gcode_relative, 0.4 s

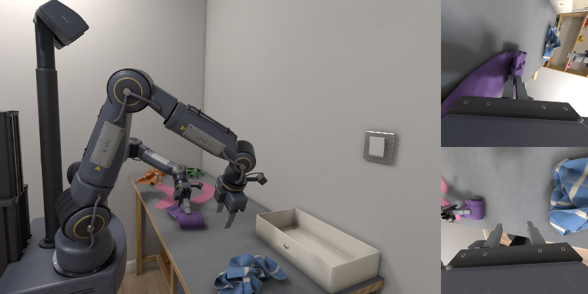R 437 -256 911, 0 42 -91, 0 -91 -42, 53. L 430 46 804, -8 -83 -55, -5 -55 83, 5. Base. Camera 94 -906 1231, 44 89 -14, 90 -44 4

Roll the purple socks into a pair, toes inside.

T2 G91 G1 X0.9 Y8.0 Z-3.3 A0.4 B0.1 C0.4 S0.0
